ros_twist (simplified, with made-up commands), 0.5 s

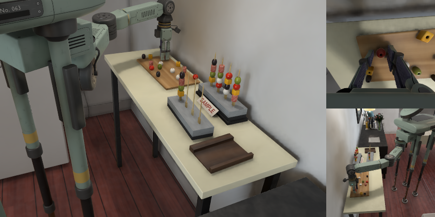R 882 178 38, 0 0 -100, -51 -86 0, 36. Base. Camera -249 -710 598, 67 52 -53, 63 -78 4

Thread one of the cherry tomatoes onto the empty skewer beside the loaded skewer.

twist: {linear: {x: 0.000, y: 0.000, z: -0.002}, angular: {x: 0.00, y: 0.00, z: 0.00}}
gripper: {position: 0.023}
cmd_vel: {linear: {x: 0.000, y: 0.000}, angular: {z: 0.000}}
